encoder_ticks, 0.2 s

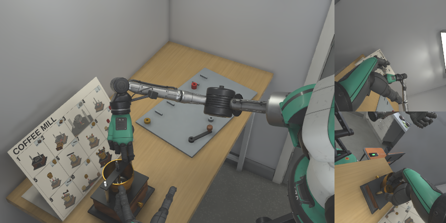R joints 71 31 -35 58 86 -103 -74, 581 -230 192, -1 0 -100, -6 100 0, 21, tips 15 29 124, 24 65 125, 6 64 124, -10 40 63, -21 39 57. L joints 27 23 -5 121 79 -51 71, 499 56 396, -4 -98 17, -99 6 12, 96, tips 15 12 123, 21 -106 124, 4 -106 125, -13 -107 122, -28 -104 102. Torso joints 249. Base. Camera 447 535 1096, 1 -73 -69, -100 -1 0
2858,2404,1654,2713,3022,880,1206,21,15,29,124,24,65,125,6,64,124,-10,40,63,-21,39,57,2356,2307,1990,3421,2949,1473,2859,96,15,12,123,21,-106,124,4,-106,125,-13,-107,122,-28,-104,102,249,0,0,2048

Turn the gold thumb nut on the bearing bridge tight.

2749,2497,1693,2935,2970,1045,1552,6,17,42,120,23,60,124,6,60,123,-10,40,61,-20,39,55,2357,2307,1991,3420,2950,1473,2858,96,15,12,123,21,-106,124,4,-106,125,-13,-107,122,-28,-104,102,249,0,0,2048
